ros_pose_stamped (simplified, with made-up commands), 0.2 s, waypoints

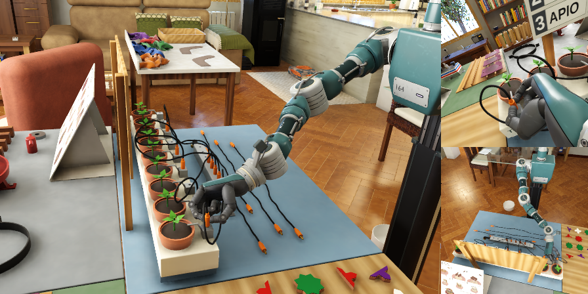R 777 196 909, 48 69 -54, 83 -56 2, 1, tips 19 35 107, 19 57 108, 6 45 63, -10 43 55, -22 42 50. Base. Camera 998 841 1414, -32 -85 -42, -94 33 5
pose: {position: {x: 0.7774, y: 0.1956, z: 0.9092}, orientation: {x: -0.775, y: -0.413, z: -0.427, w: 0.216}}
gripper: {position: 0.0008}
thumb: {thumb_x: 0.0194, thumb_y: 0.0351, thumb_z: 0.1068}
index: {index_x: 0.0191, index_y: 0.0571, index_z: 0.1082}
middle: {middle_x: 0.0065, middle_y: 0.0447, middle_z: 0.0626}
ring: {ring_x: -0.0100, ring_y: 0.0434, ring_z: 0.0555}
little: {little_x: -0.0220, little_y: 0.0418, little_z: 0.0504}
base: {forward: 0.0000, left: 0.0000, turn_left: 0.000}

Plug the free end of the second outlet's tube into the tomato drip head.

pose: {position: {x: 0.7774, y: 0.1956, z: 0.8972}, orientation: {x: -0.808, y: -0.345, z: -0.442, w: 0.178}}
gripper: {position: 0.0000}
thumb: {thumb_x: 0.0202, thumb_y: 0.0549, thumb_z: 0.0942}
index: {index_x: 0.0223, index_y: 0.0381, index_z: 0.0952}
middle: {middle_x: 0.0064, middle_y: 0.0447, middle_z: 0.0627}
ring: {ring_x: -0.0106, ring_y: 0.0421, ring_z: 0.0561}
little: {little_x: -0.0216, little_y: 0.0418, little_z: 0.0503}
base: {forward: 0.0000, left: -0.0001, turn_left: 0.000}
